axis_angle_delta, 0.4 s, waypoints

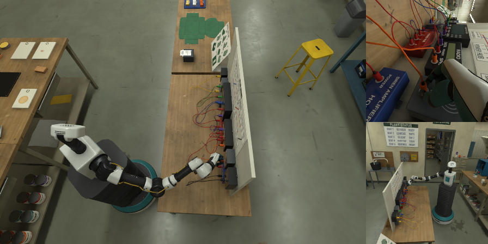R 594 -637 205, 52 -56 -65, 73 68 0, 3, tips 17 34 124, 16 59 125, 7 45 62, -10 44 56, -22 42 50. Base. Camera 159 -759 1562, 31 35 -88, 68 -73 -5

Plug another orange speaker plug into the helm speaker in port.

position: 0.5 -1.2 0.0; rotation: -0.91 -0.23 -0.33 0.5; gripper: 0.0; thumb: 0.1 3.3 -1.6; index: 0.7 -3.2 -1.7; middle: 0.0 0.1 0.0; ring: 0.0 0.0 0.0; little: 0.0 0.0 0.0
base: 0.0 0.0 0.0
